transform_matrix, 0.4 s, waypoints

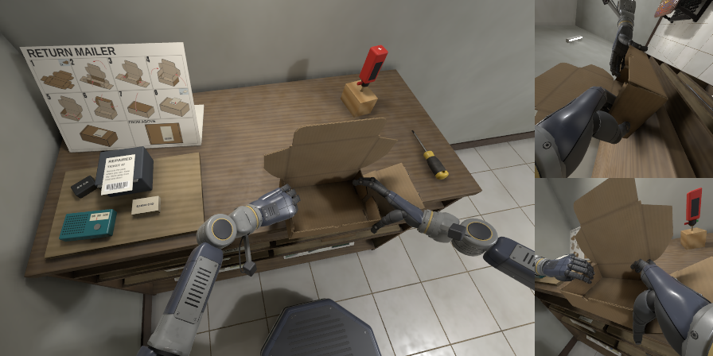R 419 -86 875, 8 84 -54, 97 5 22, 96, tips -31 -3 108, 21 129 107, 4 130 108, -14 134 101, -31 125 83. L 488 105 857, 49 -33 -80, 2 93 -37, 4, tips 13 -38 122, 21 -56 124, 4 -59 124, -13 -63 123, -27 -69 110. Base. Camera 239 217 1473, 48 -12 -87, -20 -98 2
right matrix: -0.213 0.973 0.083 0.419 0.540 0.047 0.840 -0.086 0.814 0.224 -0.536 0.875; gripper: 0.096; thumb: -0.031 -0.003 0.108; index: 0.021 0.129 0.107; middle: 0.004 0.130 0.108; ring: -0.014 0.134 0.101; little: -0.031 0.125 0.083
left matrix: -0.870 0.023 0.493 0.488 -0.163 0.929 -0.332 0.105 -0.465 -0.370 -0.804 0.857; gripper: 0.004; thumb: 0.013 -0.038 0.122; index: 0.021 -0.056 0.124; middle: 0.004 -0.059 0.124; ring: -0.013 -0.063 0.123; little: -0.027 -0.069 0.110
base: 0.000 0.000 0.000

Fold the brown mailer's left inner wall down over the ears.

right matrix: -0.166 0.984 0.060 0.420 0.525 0.037 0.850 -0.088 0.835 0.173 -0.523 0.867; thumb: -0.031 -0.006 0.108; index: 0.021 0.129 0.108; ring: -0.015 0.134 0.101
left matrix: -0.811 0.046 0.584 0.490 -0.097 0.972 -0.212 0.104 -0.577 -0.228 -0.784 0.851; gripper: 0.000; thumb: 0.023 -0.062 0.111; index: 0.020 -0.047 0.120; middle: 0.004 -0.051 0.120; ring: -0.012 -0.053 0.119; little: -0.028 -0.059 0.108
